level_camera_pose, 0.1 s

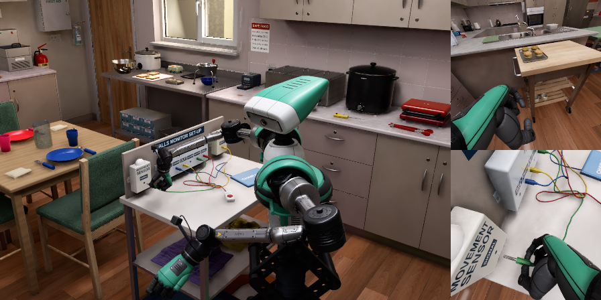R -339 934 1853, -63 77 -9, 55 53 65, 2, tips 18 34 106, 20 58 107, 7 45 63, -10 43 56, -22 42 51. L -192 833 1014, -43 86 27, 53 0 85, 13, tips 17 -27 107, 17 -67 108, 7 -44 74, -10 -41 66, -21 -39 60. Base. Camera 998, 0 37 93, 100 -1 0
R415733713437577491555553565002t500500500i500500500m500500500r500500500l500500500 L452708503457586527553500585013t500500500i500500500m500500500r500500500l500500500 B500500500

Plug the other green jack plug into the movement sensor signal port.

R415734713437577491555553565000t501507497i501492496l500500501 Li501500500
